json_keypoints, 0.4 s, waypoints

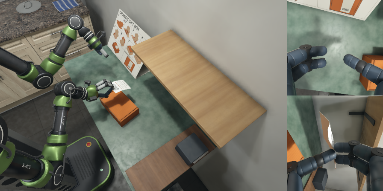R 480 -7 217, 98 -14 -17, 18 4 98, 0, tips 0 -7 129, 12 6 130, -12 6 130. L 554 248 201, 31 -3 -95, 12 -99 7, 26, tips 0 22 130, 12 -21 131, -12 -21 131. Base. Camera 328 -500 925, 31 43 -85, 83 -56 1
{"right": {"points": [362.8, 10.0, 237.6, 478.2, -7.0, 207.4, 481.7, -6.1, 227.1], "thumb": [0.0, -7.0, 128.6], "index": [11.5, 6.4, 129.7], "middle": [-11.5, 5.9, 130.3]}, "left": {"points": [516.6, 251.3, 315.2, 556.9, 224.8, 202.9, 551.5, 270.6, 199.7], "thumb": [0.0, 22.2, 129.7], "index": [11.5, -21.0, 130.6], "middle": [-11.5, -21.2, 130.5]}, "base": [0.0, 0.0, 0.000]}

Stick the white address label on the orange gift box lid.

{"right": {"points": [362.7, 7.9, 237.6, 478.1, -9.0, 207.4, 481.6, -8.1, 227.1], "thumb": [0.0, -2.5, 125.9], "index": [11.5, 1.7, 126.9], "middle": [-11.5, 2.1, 128.2]}, "left": {"points": [516.5, 249.2, 315.9, 556.8, 223.3, 203.5, 551.4, 268.7, 200.4], "thumb": [0.0, 22.2, 129.8], "index": [11.5, -20.7, 130.4], "middle": [-11.5, -20.8, 131.2]}, "base": [0.1, -1.1, 0.000]}
